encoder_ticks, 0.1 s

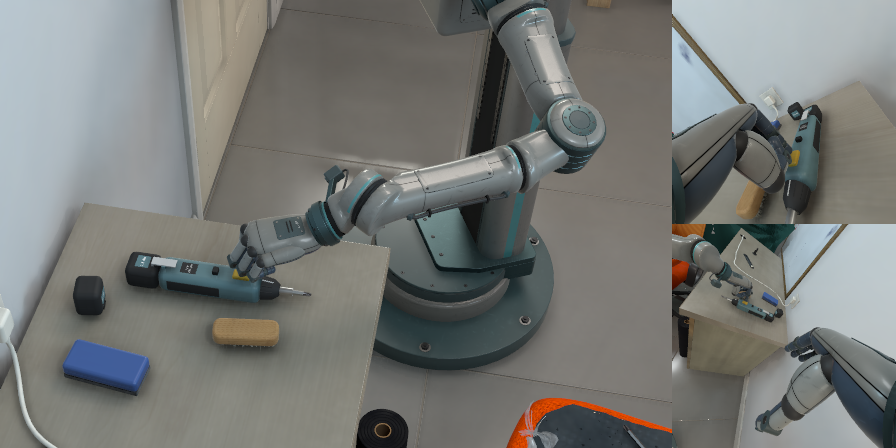R joints 151 18 69 104 106 62 -156, 416 120 294, 0 0 -100, 78 63 0, 93, tips 15 -10 122, 21 103 119, 4 105 123, -13 105 119, -28 101 98. L joints 154 109 30 94 81 37 157, 567 516 61, 43 -10 -90, -90 -2 -43, 0, tips 22 -45 80, 18 -50 119, 6 -37 87, -9 -31 78, -20 -32 71. Torso joints 656. Camera 761 1555 1326, -20 -64 -74, -96 28 3
3764,2253,2838,3227,3254,2755,277,93,15,-10,122,21,103,119,4,105,123,-13,105,119,-28,101,98,3799,3288,2387,3112,2975,2472,3832,0,22,-45,80,18,-50,119,6,-37,87,-9,-31,78,-20,-32,71,656

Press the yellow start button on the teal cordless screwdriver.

3763,2253,2838,3227,3254,2755,276,93,15,-10,122,21,103,119,4,105,123,-13,105,119,-28,101,98,3806,3294,2365,3106,2983,2454,3823,0,21,-45,80,17,-49,119,6,-36,87,-9,-31,78,-20,-32,71,656
